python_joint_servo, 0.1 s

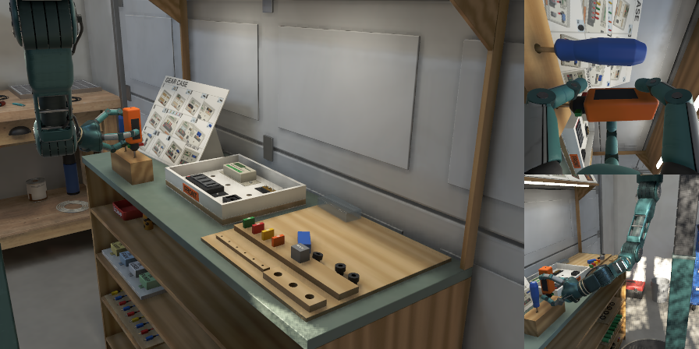R joints -80 32 60 -53 -66 106, 392 496 997, 100 -2 4, -4 -47 88, 81, tips 0 -50 153, 42 24 152, -42 24 152. Torso joints 715. Base. Camera -148 -1057 1389, 52 79 -32, 83 -56 -1
arm.servo_j([-1.405, 0.557, 1.040, -0.929, -1.154, 1.847])
arm.gripper.move(0.081)
arm.move_thumb(0.000, -0.050, 0.153)
arm.move_index(0.042, 0.024, 0.152)
arm.move_middle(-0.042, 0.024, 0.152)
torso.move(0.715)
base.move(0.000, 0.000, 0.000)

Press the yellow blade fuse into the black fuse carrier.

arm.servo_j([-1.405, 0.556, 1.041, -0.929, -1.155, 1.846])
arm.gripper.move(0.084)
arm.move_thumb(0.000, -0.050, 0.152)
arm.move_index(0.043, 0.025, 0.153)
arm.move_middle(-0.043, 0.025, 0.152)
